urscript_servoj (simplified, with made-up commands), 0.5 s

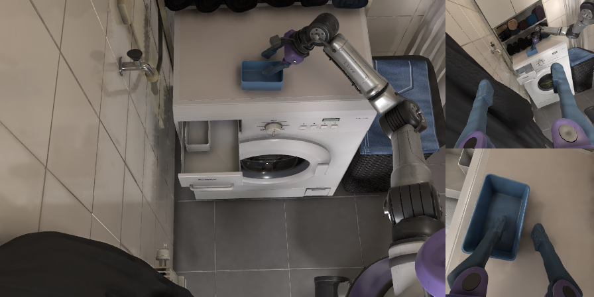R joints -24 53 63 82 -106 82 -37, 323 -760 162, 64 -3 -77, -5 -100 -1, 44. L joints 44 22 -16 109 -72 74 -45, 447 60 397, -6 -100 -7, -98 8 -20, 100. Torso joints 170. Camera 424 41 1458, 2 -38 -92, -100 2 -3
right: servoj([-0.4156, 0.9330, 1.1040, 1.4315, -1.8456, 1.4341, -0.6542])
right: rq_move(143)
left: servoj([0.7719, 0.3839, -0.2788, 1.8955, -1.2588, 1.2942, -0.7913])
left: rq_move(0)
set_torso([0.170])

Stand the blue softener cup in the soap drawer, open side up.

right: servoj([-0.4156, 0.9338, 1.1046, 1.4314, -1.8450, 1.4352, -0.6542])
right: rq_move(255)
